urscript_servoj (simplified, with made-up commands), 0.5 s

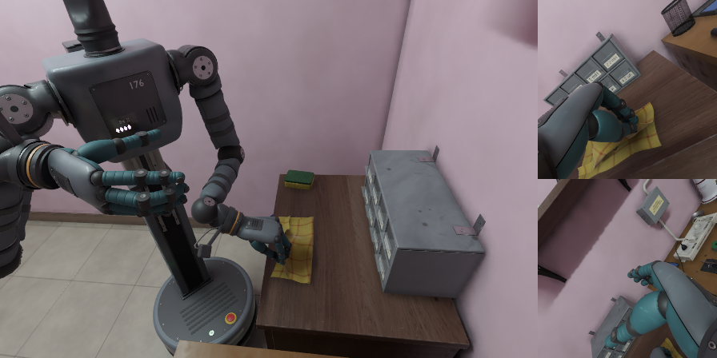R joints 29 33 -8 139 -124 64 -80, 416 -35 444, 14 98 -10, 98 -15 -10, 96, tips 15 -12 123, 21 106 124, 4 106 125, -13 107 122, -28 104 102. L joints 5 10 -44 102 -49 -94 83, 412 147 55, 27 27 -92, -66 -65 -38, 0, tips 15 -39 126, 24 -49 125, 8 -51 127, -10 -43 56, -22 -42 51. Torso joints 745. Camera 764 -106 642, -65 44 -61, 61 79 -8
right: servoj([0.4998, 0.5824, -0.1402, 2.4195, -2.1588, 1.1223, -1.3956])
right: rq_move(0)
right: set_thumb([0.015, -0.012, 0.123])
right: set_index([0.021, 0.106, 0.124])
right: set_middle([0.004, 0.106, 0.125])
right: set_ring([-0.013, 0.107, 0.122])
right: set_little([-0.028, 0.104, 0.102])
left: servoj([0.0814, 0.1757, -0.7729, 1.7797, -0.8587, -1.6450, 1.4494])
left: rq_move(255)
left: set_thumb([0.015, -0.039, 0.126])
left: set_index([0.024, -0.049, 0.125])
left: set_middle([0.008, -0.051, 0.127])
left: set_ring([-0.010, -0.043, 0.056])
left: set_little([-0.022, -0.042, 0.051])
set_torso([0.745])

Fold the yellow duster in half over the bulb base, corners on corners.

left: servoj([0.0810, 0.1555, -0.8180, 1.6918, -0.9467, -1.6253, 1.5338])
left: set_thumb([0.016, -0.056, 0.120])
left: set_index([0.022, -0.043, 0.123])
left: set_middle([0.006, -0.043, 0.123])
